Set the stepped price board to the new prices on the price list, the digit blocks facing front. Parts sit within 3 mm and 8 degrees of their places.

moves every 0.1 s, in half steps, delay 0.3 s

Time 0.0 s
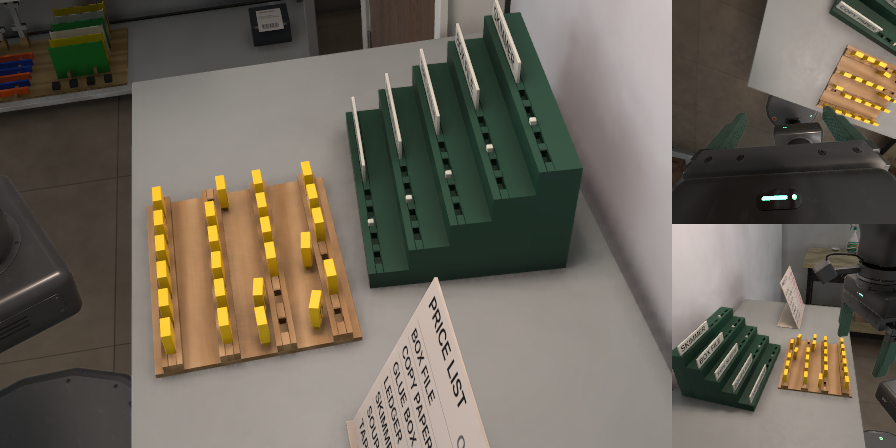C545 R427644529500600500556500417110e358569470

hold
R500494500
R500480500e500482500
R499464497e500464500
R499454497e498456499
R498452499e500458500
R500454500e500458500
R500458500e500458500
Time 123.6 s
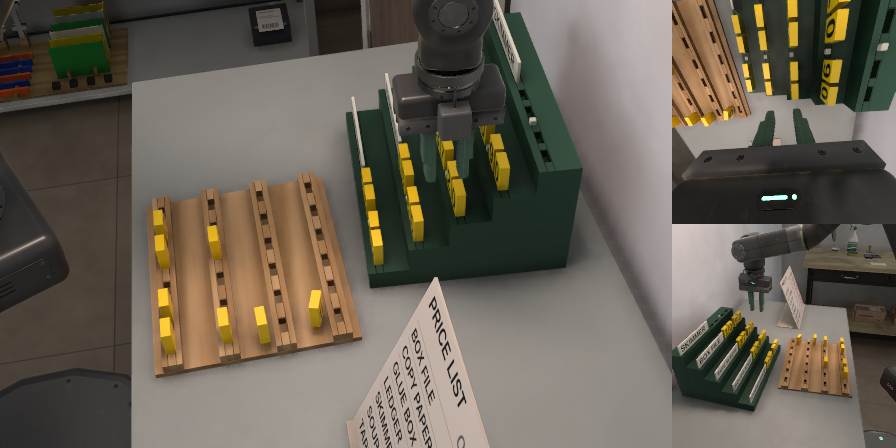C545 R515679444500600500599500510026e432582464

R392548457500494500500
R398548459500492500500
R403548463
R414548467499496502500
R429544472500496500500
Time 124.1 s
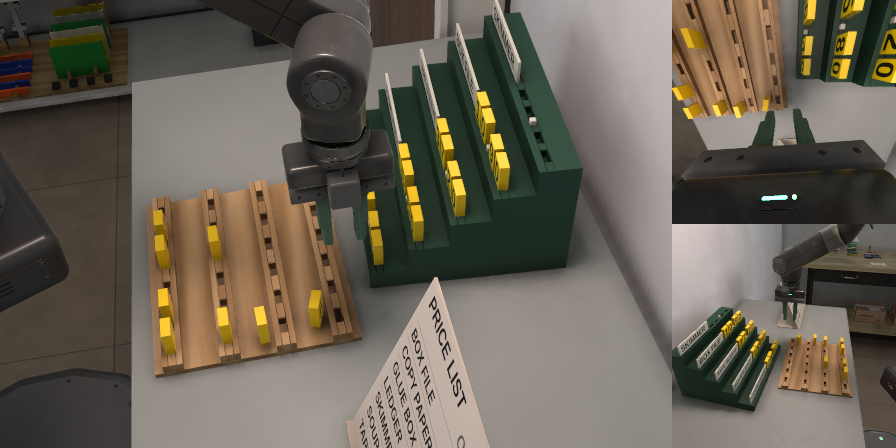C545 R486690433500600500599500516026e419572458

R448538480500496500500
R464532488
R482526496
R494518500
hold
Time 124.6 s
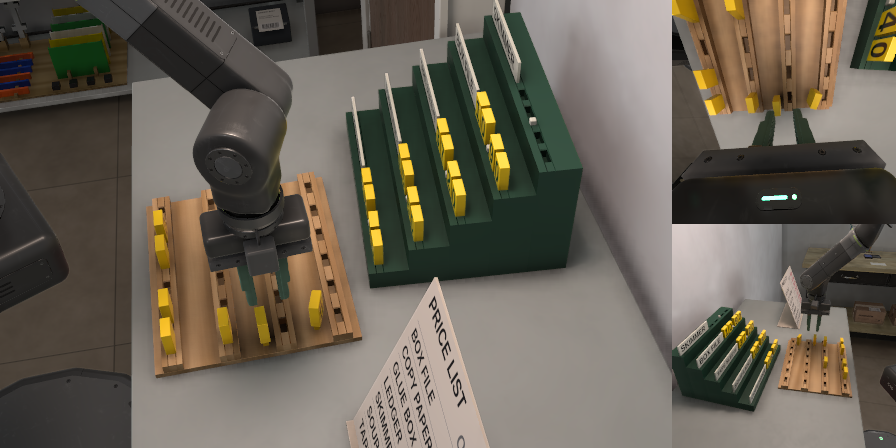C545 R465703424500600501598500521026e416571452

hold
hold
R498508499
R498518499
R499524502
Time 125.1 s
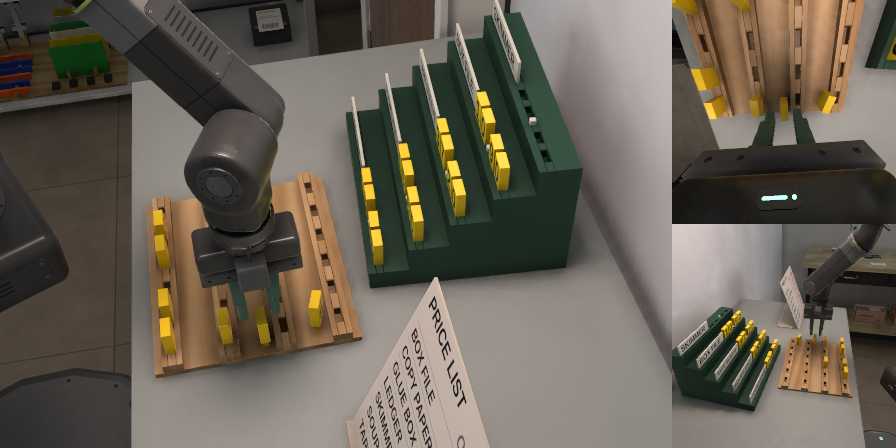C545 R462707423500600501598500521026e418572451

R499524502
R497518501
R497512501498500499474
R497506501
hold
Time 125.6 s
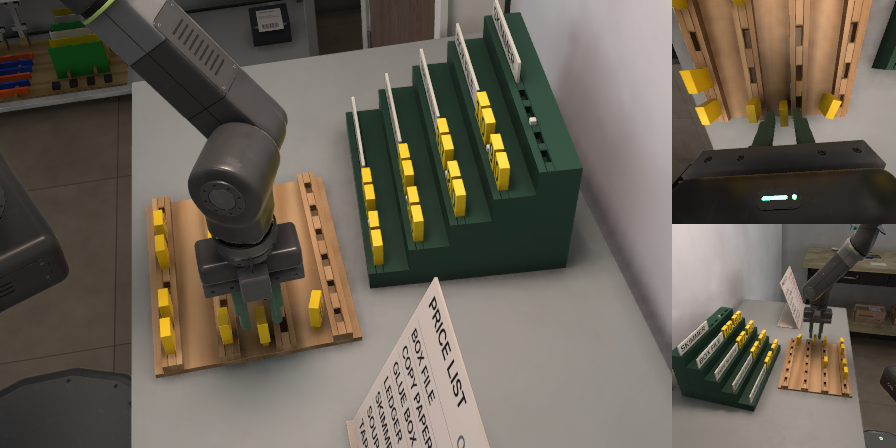C545 R463712423500600501598500521026e422575450

hold
R498496499
R500484500
R499470502
R502456505
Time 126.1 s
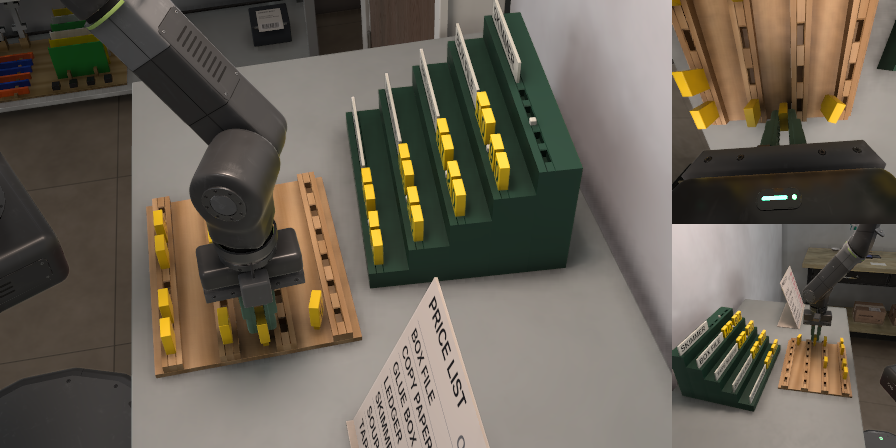C545 R462714423500600500598500521011e423576450

R509448510
R528442522
R547438537
R565438550500502500500
R576438557
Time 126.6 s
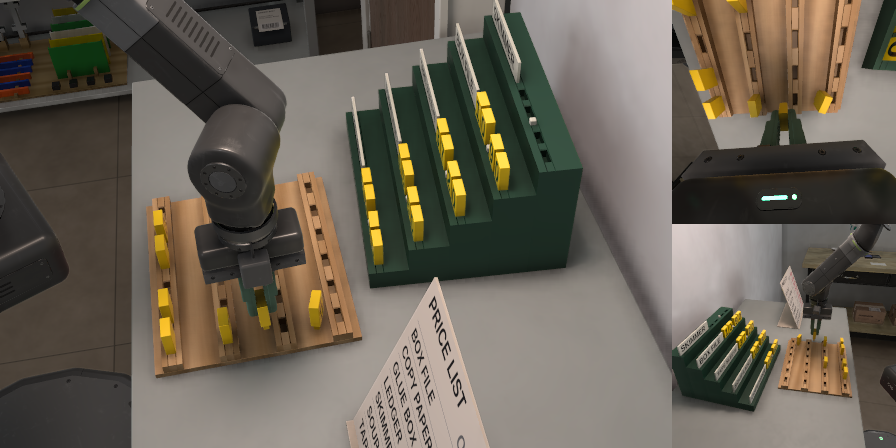C545 R464705424500600500598500521011e418571452

R584440563502504501500
R589442566503506499500
R593448570501508498500
R593450570500508500500
R594454570500506500500
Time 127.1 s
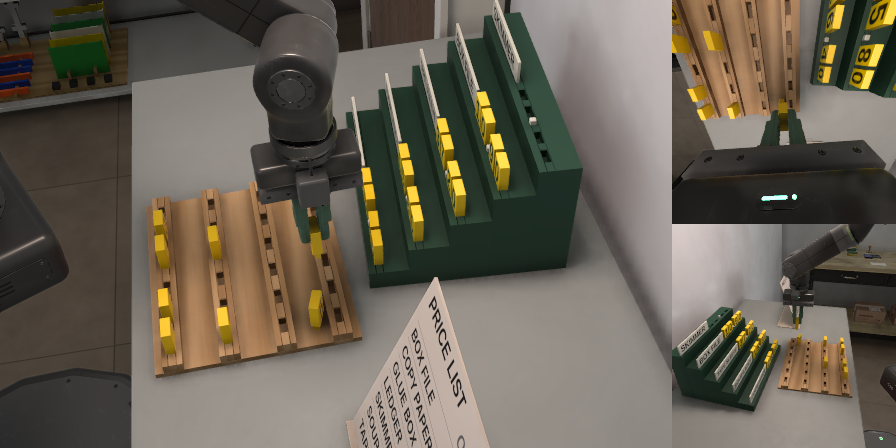C545 R482688438499600500598501519011e416569461

R596456571501506498500
R596462571501506498500
R596466571501506498500
R596470571501506498500
R595474568
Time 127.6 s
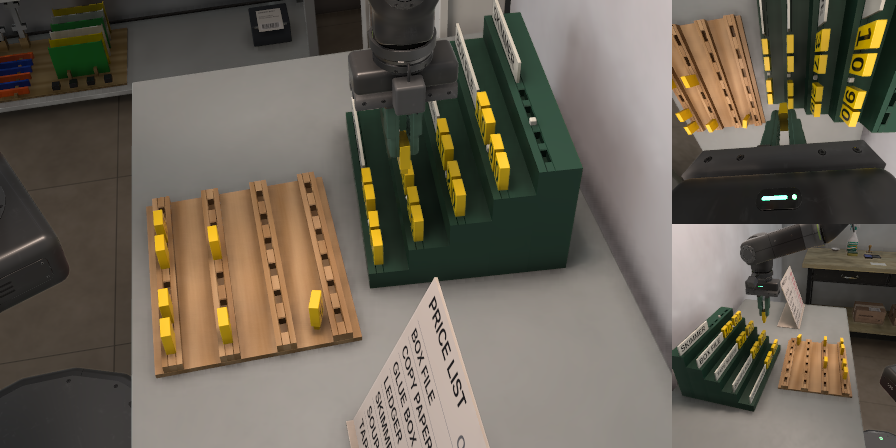C545 R509675457499600500599501512011e426577470

R587482561501502498500
R577492554
R559500539
R539506528
R516510514
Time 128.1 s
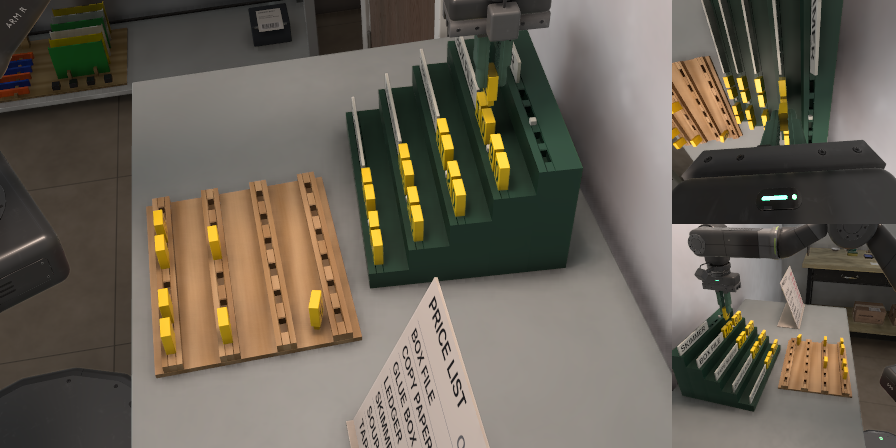C545 R536668476500600500600500508011e444597479

R501514503500500500500
R496510499
hold
hold
hold
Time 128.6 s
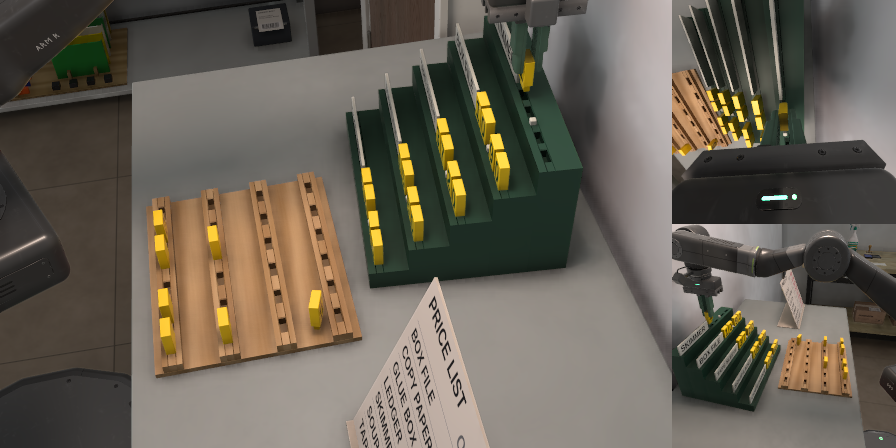C545 R545671482500600500600500508011e452613483

R497502501
R497508501
R497516501
R497518501
R497518501
R497522501500500500515
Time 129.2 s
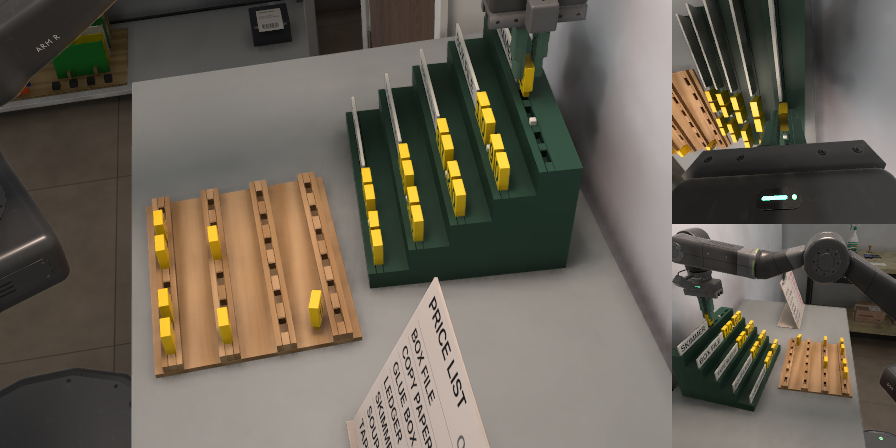C545 R546673482500600500600500508011e453613483

R497510501
hold
hold
hold
hold
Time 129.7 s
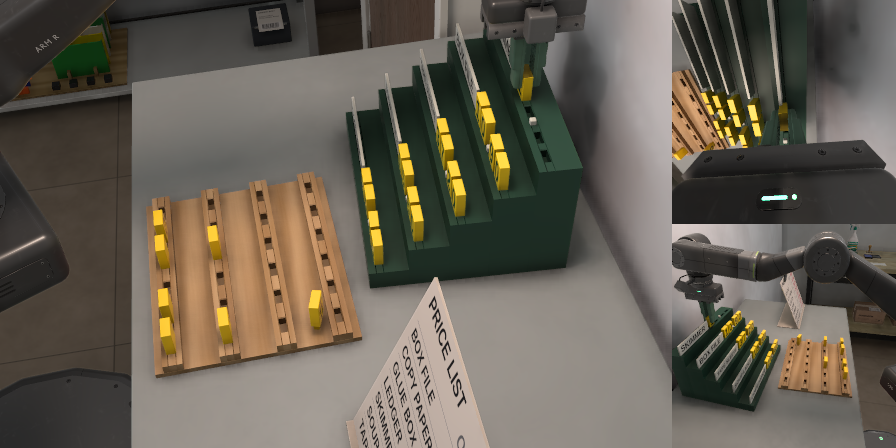C545 R545676482500600500600500508011e453613483

hold
hold
hold
R497484501
R496470501
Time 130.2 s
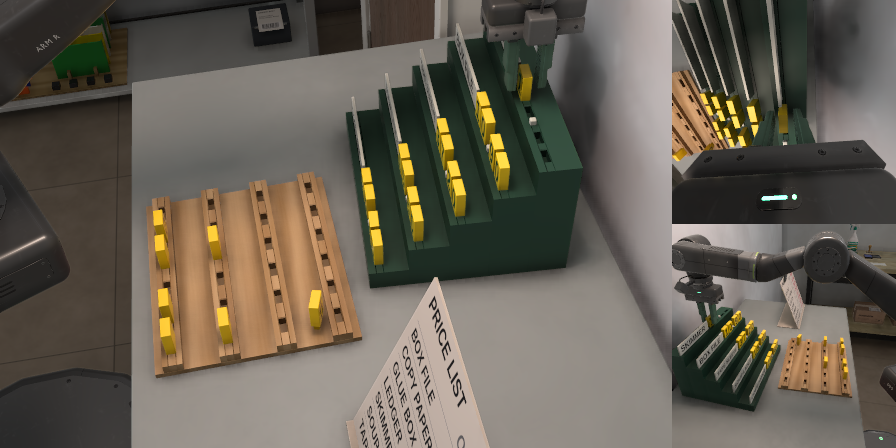C545 R546676482500600500600500508026e453613483

R492464497
R485466495
R468472487
R448478480
R426488470
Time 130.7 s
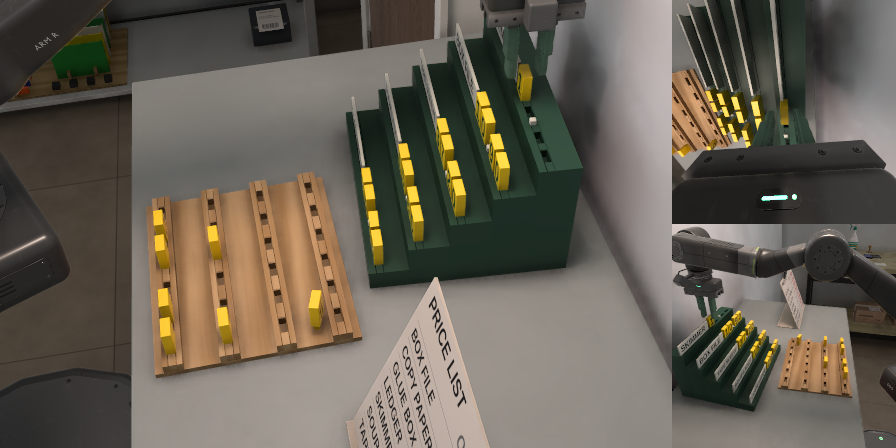C545 R545671482500600500600500508026e452612483

R409500463
R398510457500498500500
R391518454500496500500
R386524451499496502500
R384526450499496502500
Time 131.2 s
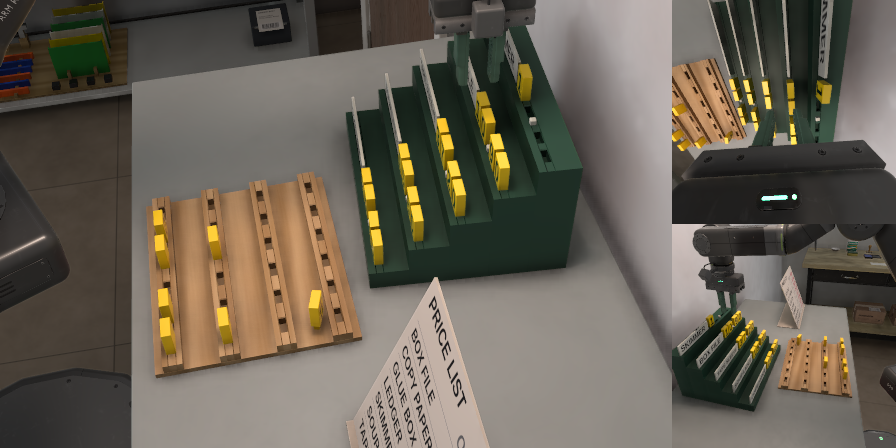C545 R527668474500600500600500508026e439590479

R384530450
R383534452499496502500
R385536452
R388538451500496500500
R388540451500496500500
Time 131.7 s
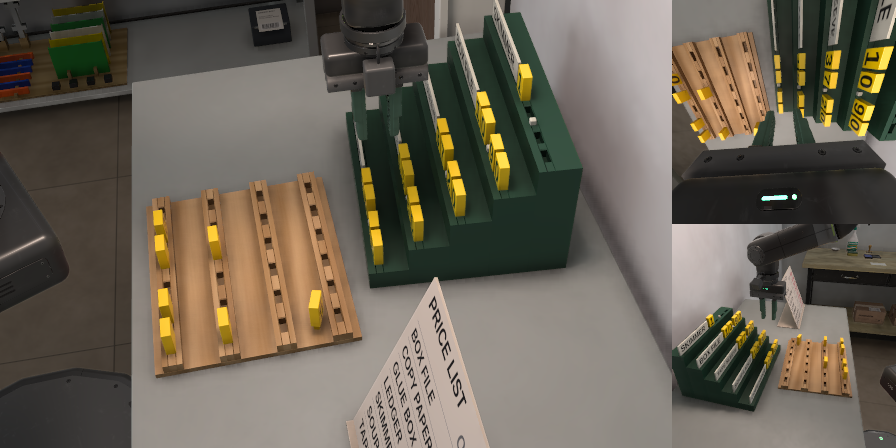C545 R496676460500600500599500511026e419571472

R388540451499496502500
R390542452499496502500
R391544454500496500500
R395546456
R400546458497498501500
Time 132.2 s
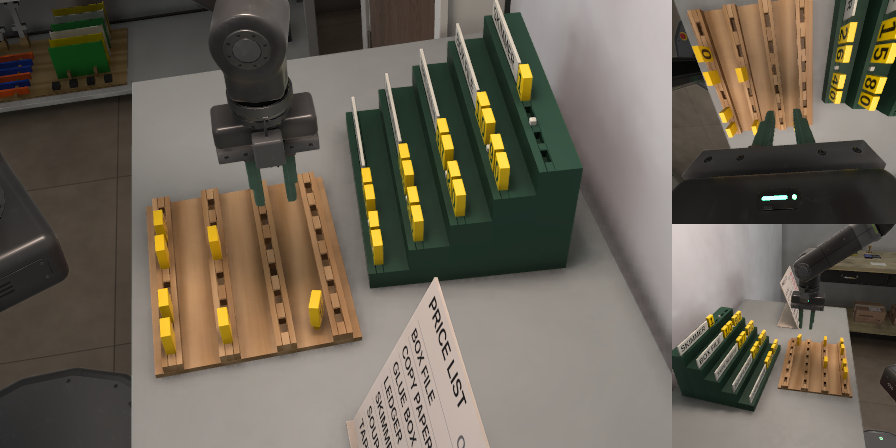C545 R466687447500600501599500515026e405563466

R412544461497498501500
R424540468500498500500
R444536477
R463532485
R481524494
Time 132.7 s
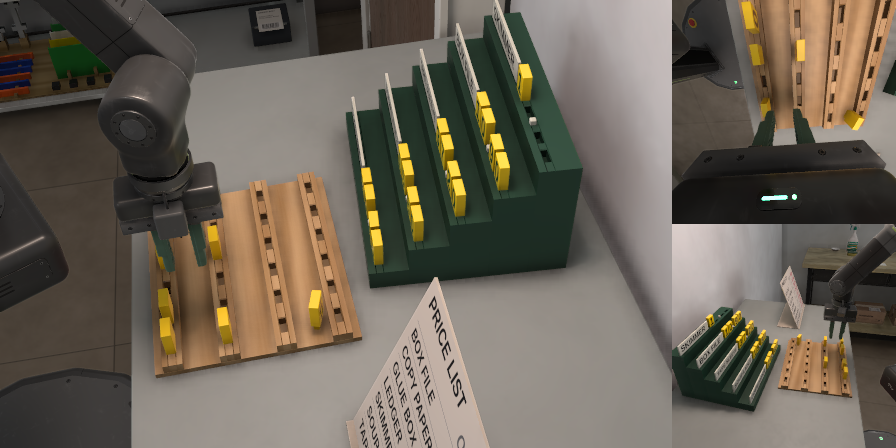C545 R439700435500600500598500518026e400561459

R494516500
R499508502
R499502502
hold
hold
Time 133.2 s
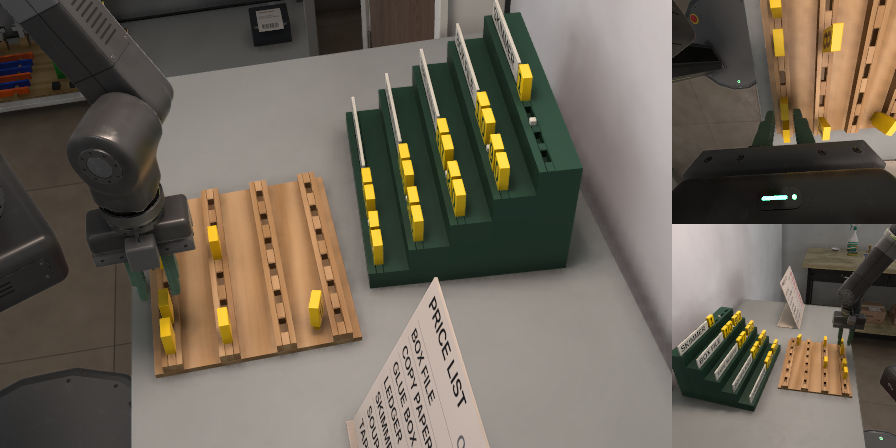C545 R432707432500600501598500518026e405563455

R497508501
R497518501500502500500
R500524500
R500524500
R497520501
R497512501498500499474
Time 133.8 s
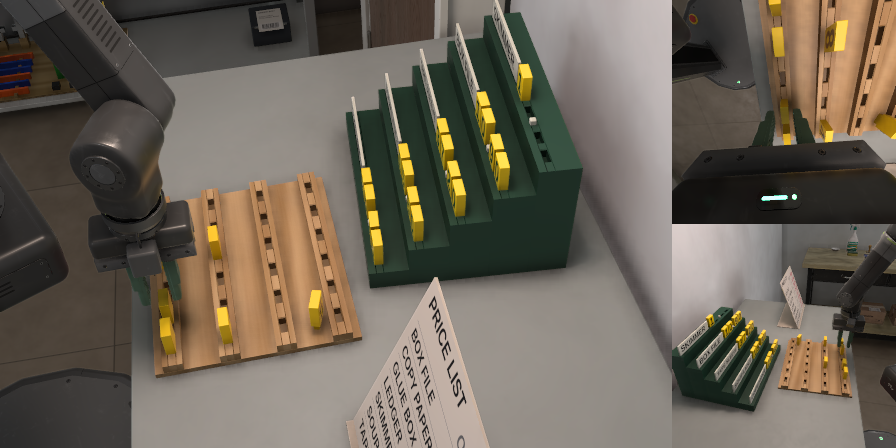C545 R432710432500600501598500517026e407565454

R499506502
R499502502500500500500
hold
R497498501
hold
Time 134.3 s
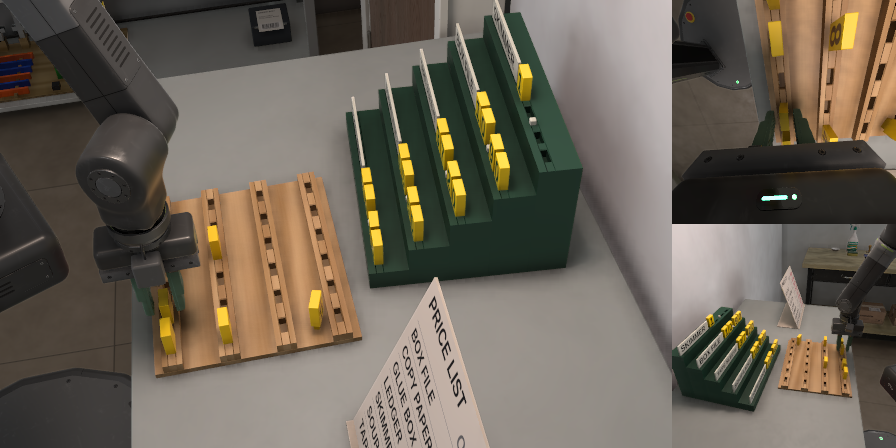C545 R433714432500600500599500517023e412568453

R497496501
R497484501
R499470502
R503460503
R511456506
R528454512
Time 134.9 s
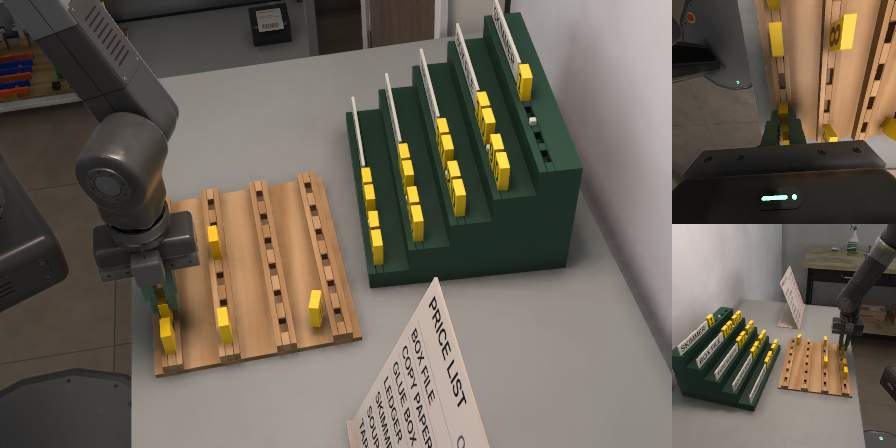C545 R433713432500600500599500517011e411567454

R547452518
R565450526
R580448532500502500500
R593450536
R601452539500502500500
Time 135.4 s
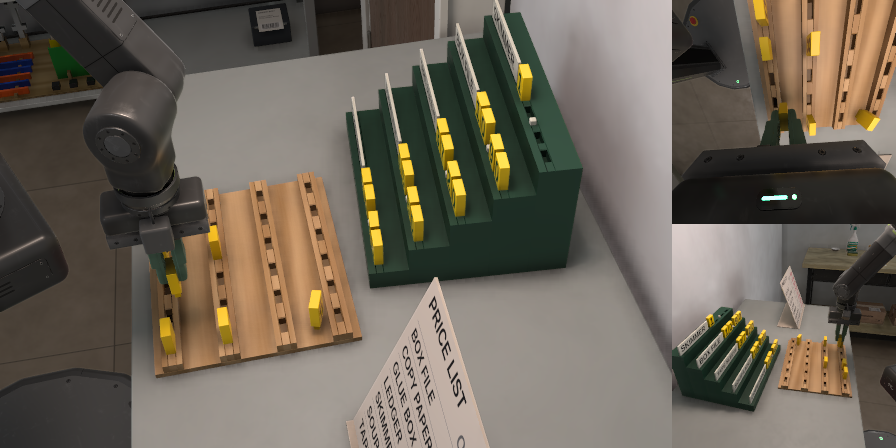C545 R439701434500600500599500517011e401561458

R607456541501504498500
R610456542501504498500
R610458542500504500500
R610462542500504500500
R612464543501504498500
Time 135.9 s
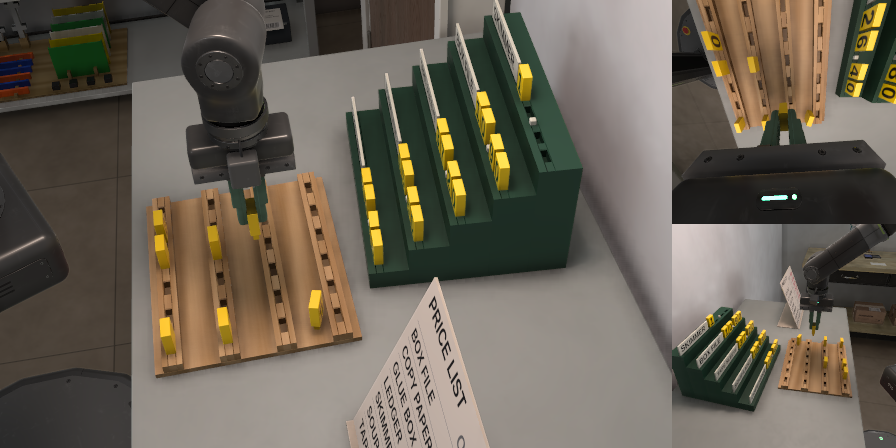C545 R465687444500600500599500515011e404562464

R612464543
R612466543501504498500
R612468543
R612470543501504498500
R610472544
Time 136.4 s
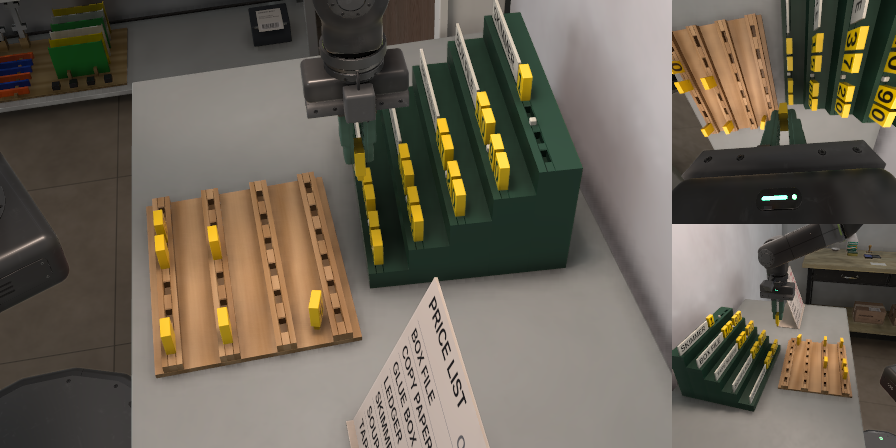C545 R497677455499600500599501512011e418571469

R605476540501502498500
R597480537
R585486531
R571492526
R550500519
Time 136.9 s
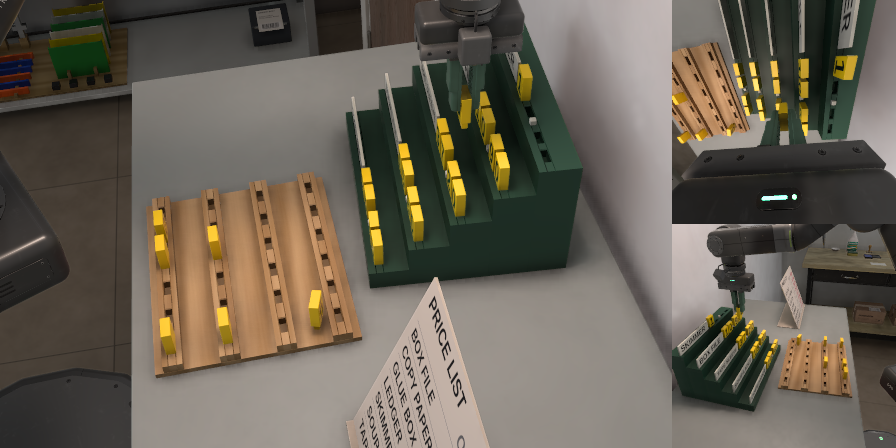C545 R528669467499600500600501508011e438589475

R532506513
R514510507
R501514503
R497508501
R496500501
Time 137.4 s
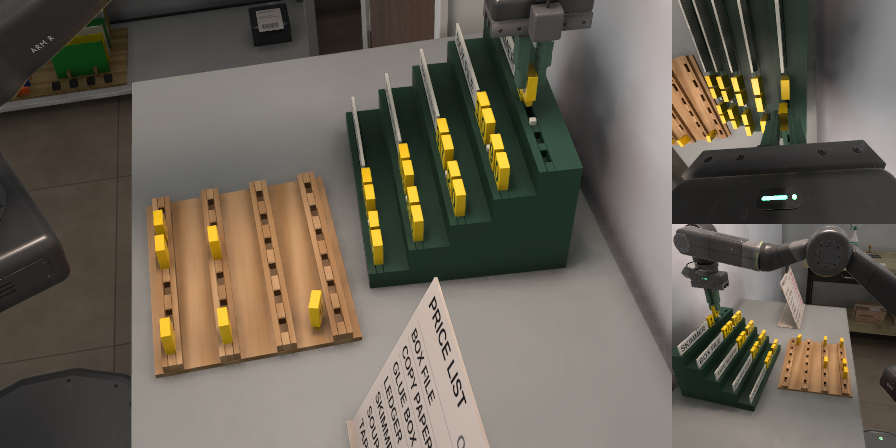C545 R545669473500600500600500508011e453612479

hold
hold
R497504501
R497510501
R497516501
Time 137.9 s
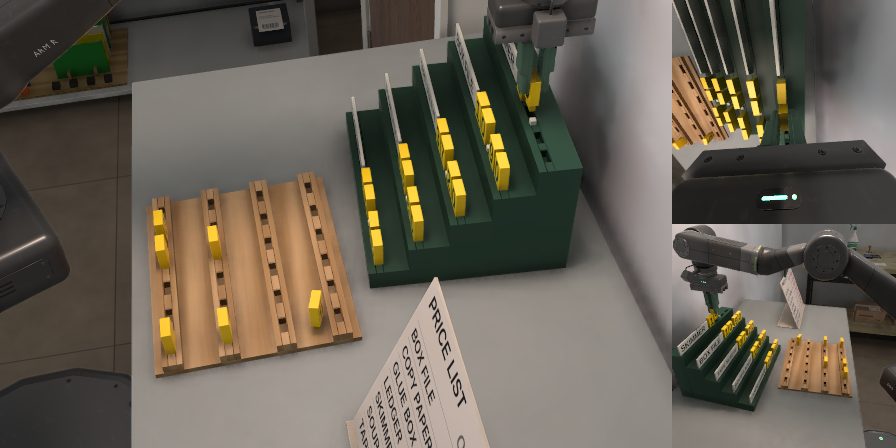C545 R546671474500600500600500508011e453613479

R496518499
R496518499
R497516501500502500515
hold
R497504501500500500500
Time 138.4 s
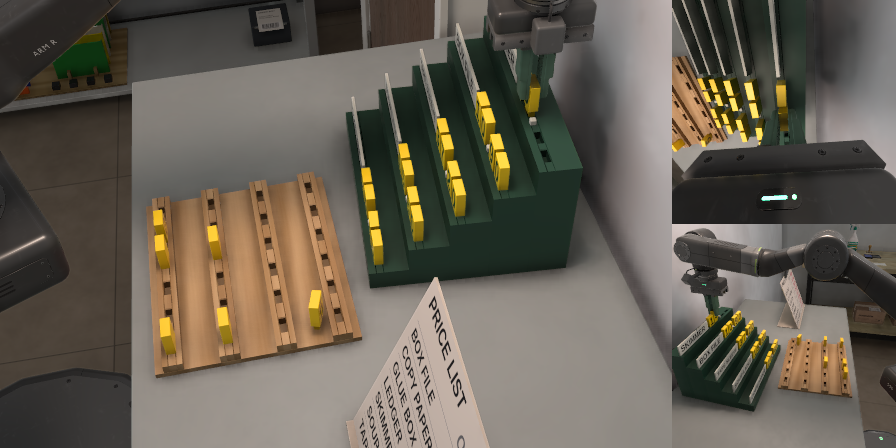C545 R546674474500600500600500508011e453613479

hold
hold
hold
hold
hold
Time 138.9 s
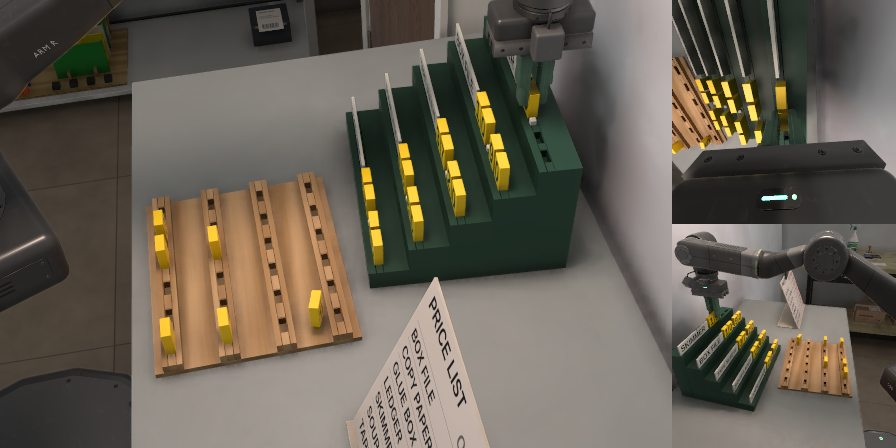C545 R546676474500600500600500508011e453614479

hold
hold
hold
hold
R497484501
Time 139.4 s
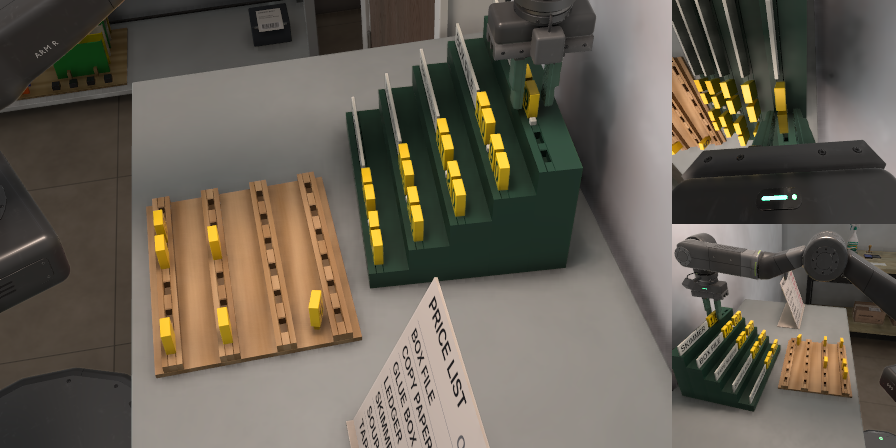C545 R546677474500600500600500508026e453614479

R496468501
R492462497
R486464493
R469472481
R452482469
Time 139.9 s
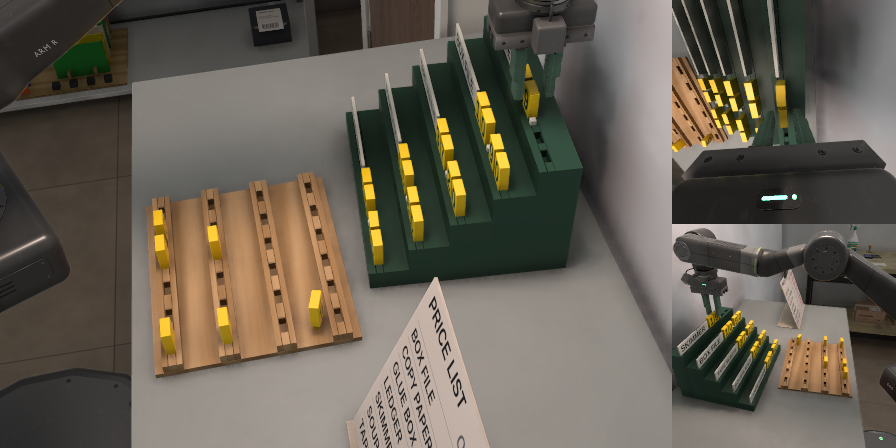C545 R546672474500600500600500508026e453613479

R432494458502504501500
R418510449504506499500
R408524441506508500500
R403534437506508500500
R401544437506508500500
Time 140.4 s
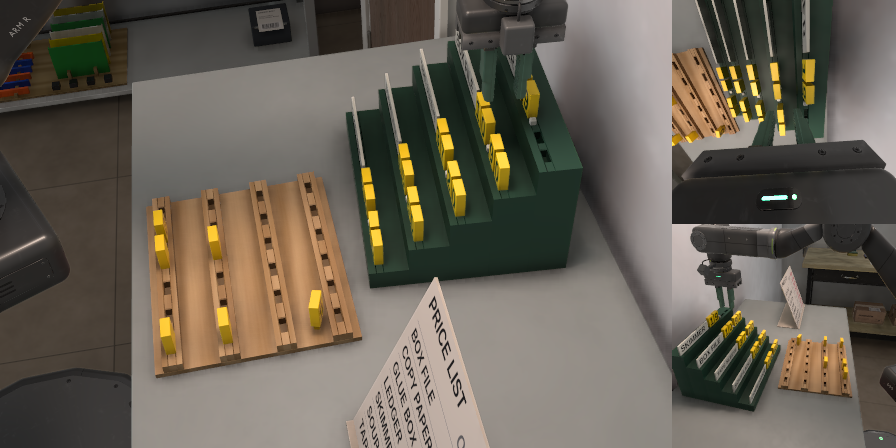C545 R534668466500600501600500506026e445597475

R401550437506510502500
R402556439506510502500
R404558440506510500500
R408560441506510500500
R412564442506510500500
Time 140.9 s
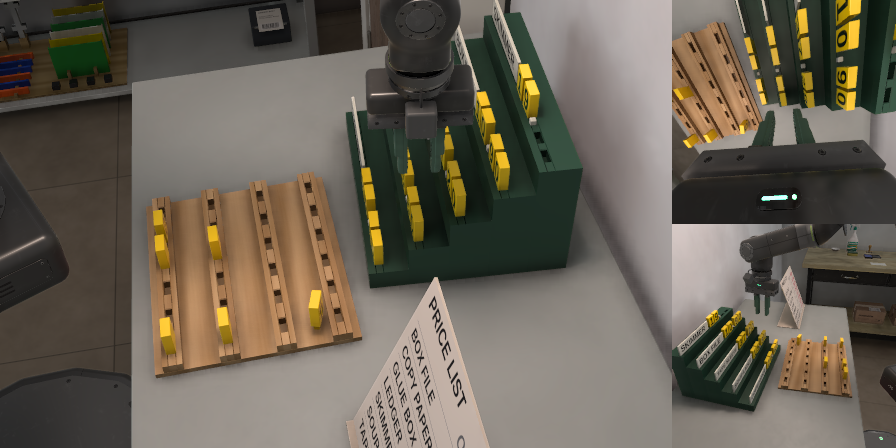C545 R508680448500600508600500497026e429579465

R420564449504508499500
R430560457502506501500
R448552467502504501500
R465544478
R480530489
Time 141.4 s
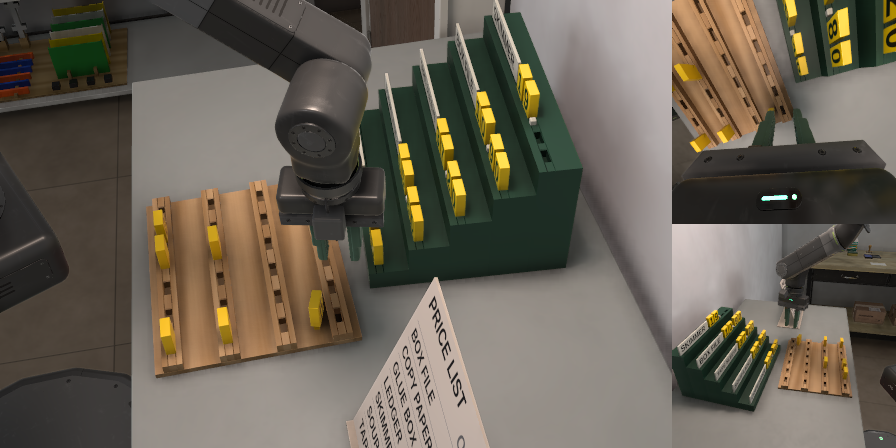C545 R485698433502599513599500489026e423575454

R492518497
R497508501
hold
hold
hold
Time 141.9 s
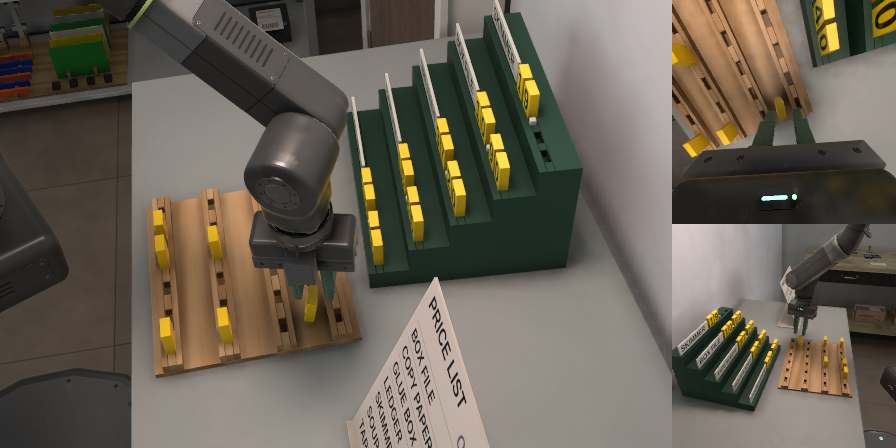C545 R479708429502599514599500488026e425578450

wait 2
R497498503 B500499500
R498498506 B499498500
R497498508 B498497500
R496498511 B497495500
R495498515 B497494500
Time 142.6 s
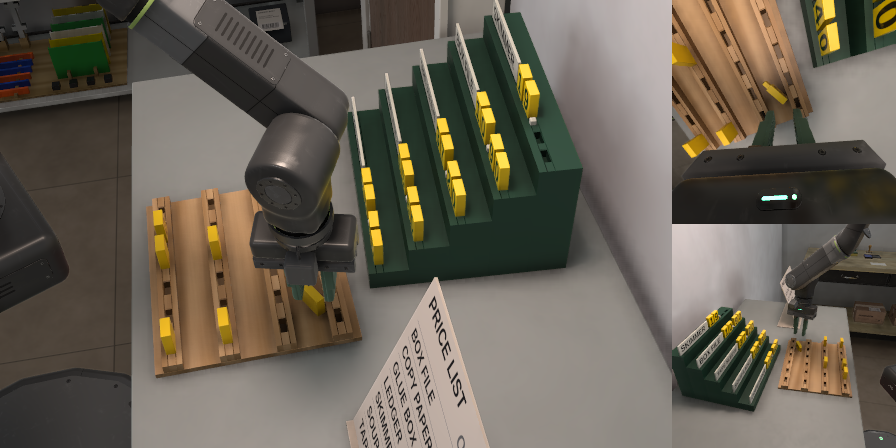C545 R479707429502599514599500488026e425578450

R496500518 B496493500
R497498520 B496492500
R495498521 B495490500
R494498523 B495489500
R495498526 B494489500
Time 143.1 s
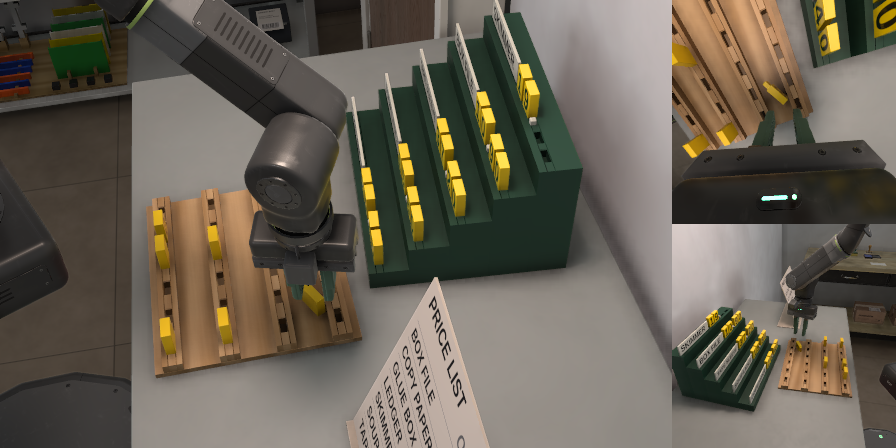C545 R479708429502599514599500488026e425577449

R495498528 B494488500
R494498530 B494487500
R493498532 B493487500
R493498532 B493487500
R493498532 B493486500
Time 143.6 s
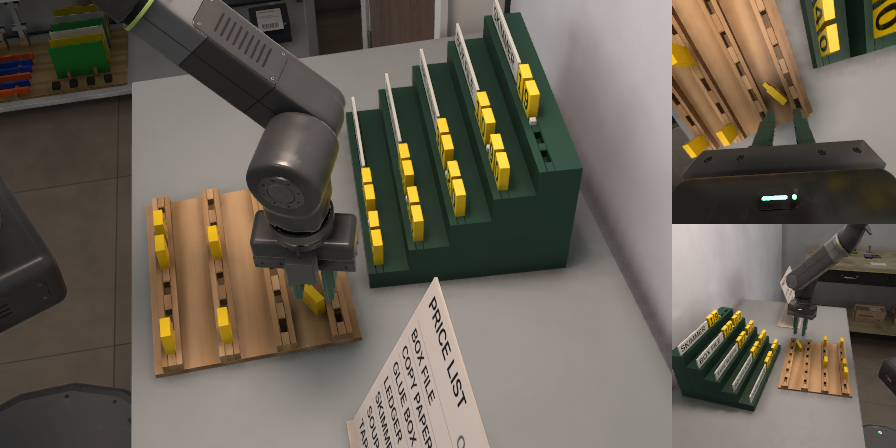C545 R479707429502599514599500488026e426576446

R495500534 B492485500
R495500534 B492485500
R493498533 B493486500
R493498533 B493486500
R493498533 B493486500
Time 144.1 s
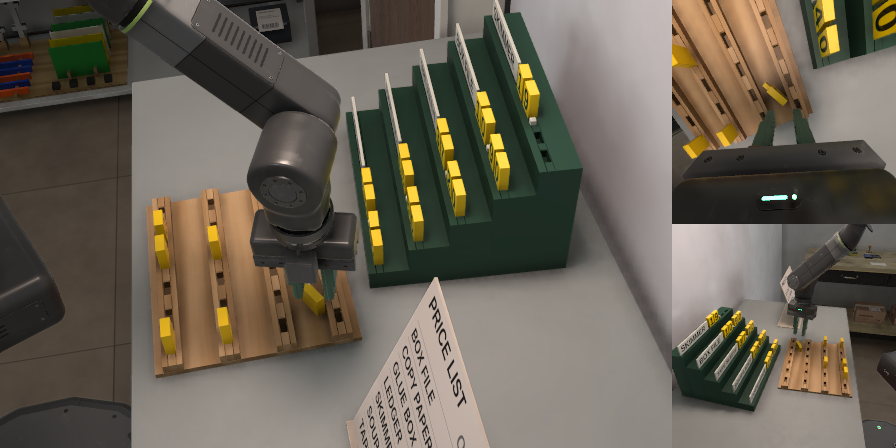C545 R479708429502599514599500488026e426575442

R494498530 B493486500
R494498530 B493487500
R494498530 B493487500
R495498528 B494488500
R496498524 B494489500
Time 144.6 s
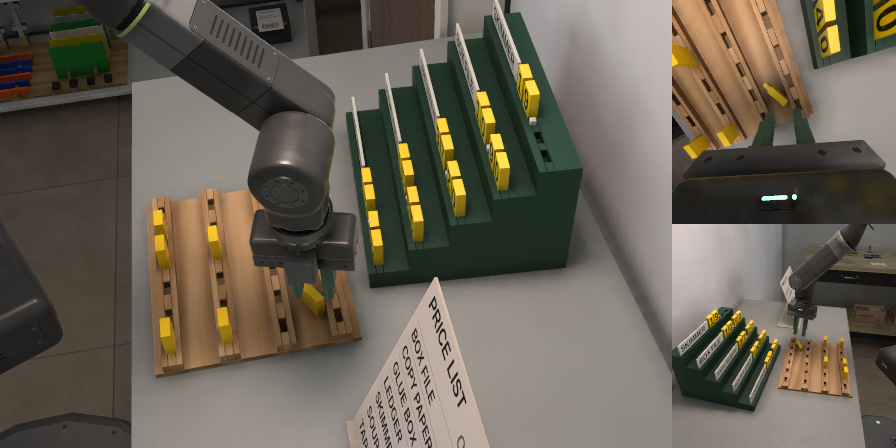C545 R479708429502599514599500488026e426574438

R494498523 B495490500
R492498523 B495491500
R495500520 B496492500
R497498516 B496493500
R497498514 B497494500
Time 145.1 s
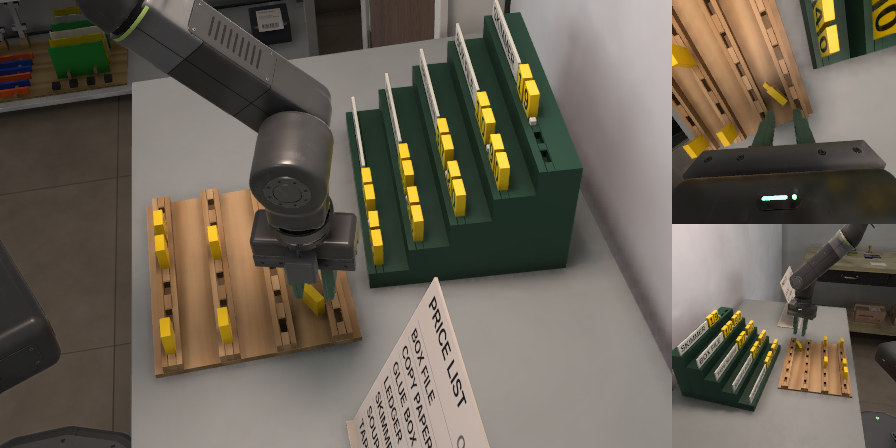C545 R479707429502599514599500488026e426573435

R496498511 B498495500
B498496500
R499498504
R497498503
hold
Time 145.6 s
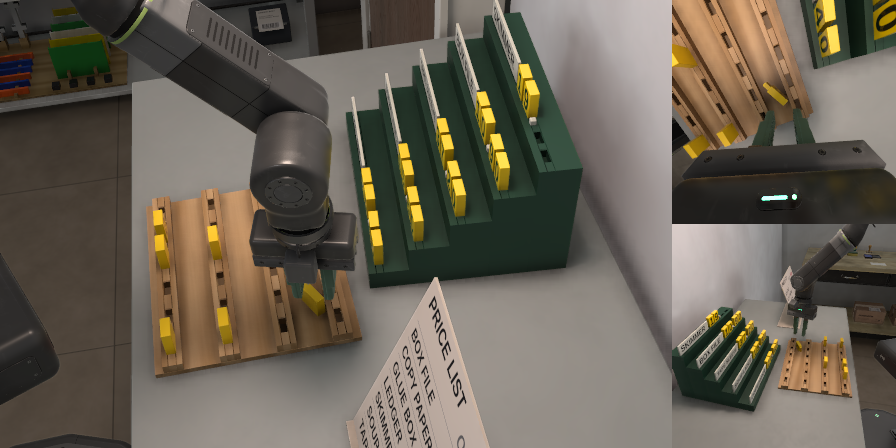C545 R478707429502599514599500488026e426573433

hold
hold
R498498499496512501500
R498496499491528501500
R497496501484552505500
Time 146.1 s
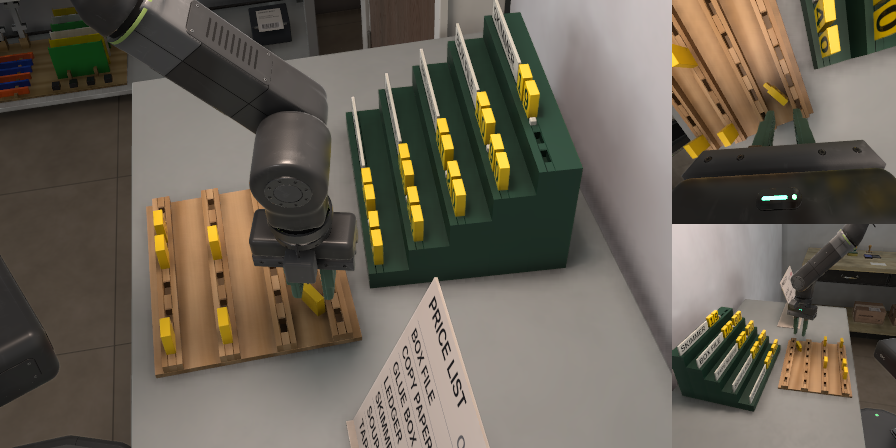C545 R478707429502599514599500488026e426573433

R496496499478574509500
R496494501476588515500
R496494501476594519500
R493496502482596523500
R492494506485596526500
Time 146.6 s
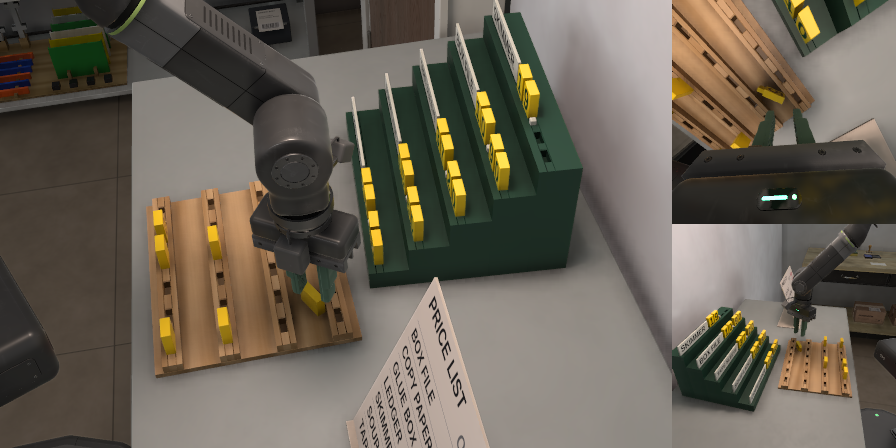C545 R478707429500600502588501452026e425573437

R490494509490596528500
R490494511496596530500
R492496512502596530500
R495498515507596530500
R499498516512594527500
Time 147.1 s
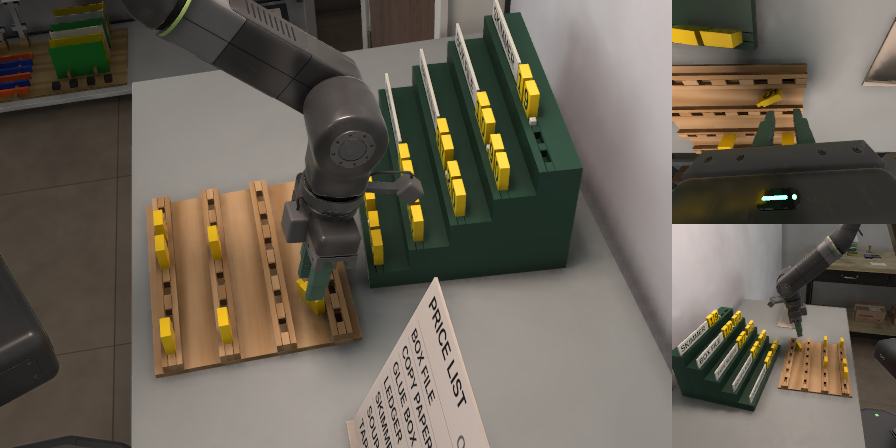C545 R477706430474596496516500401026e432579439

R501500517516588522500
R500504513514564515500
R499508508509538510500
R500510506505518504500
R499512502
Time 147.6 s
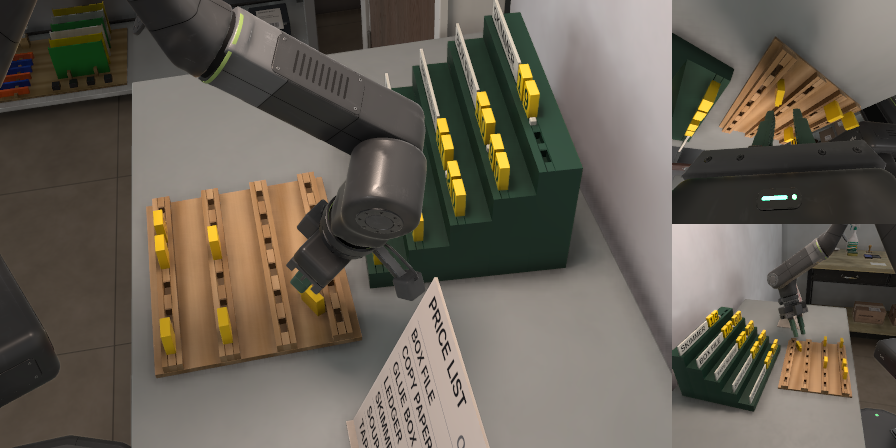C545 R477706434462585535432500426026e439585428

R498508499
hold
hold
hold
R496510501
